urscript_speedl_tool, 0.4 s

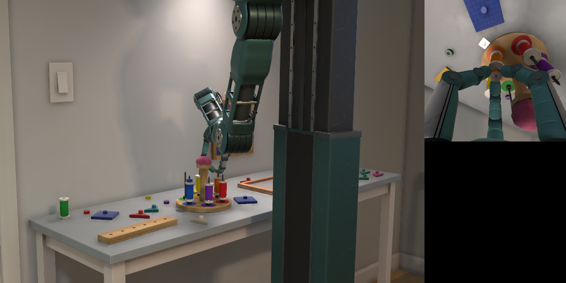R 21 365 1857, -1 100 1, -60 0 -80, 17, tips 0 -16 153, 16 9 152, -14 8 153. Base. Camera 481, 0 15 99, 100 -1 0

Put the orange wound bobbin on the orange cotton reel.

speedl(in_tool([-0.002, 0.002, 0.022, 0.00, 0.00, 0.00]), a=5)
rq_move(213)
set_thumb([0.000, -0.010, 0.001])
set_index([0.009, 0.005, 0.001])
set_middle([-0.009, 0.007, 0.001])
set_base([0.000, 0.000, 0.000])
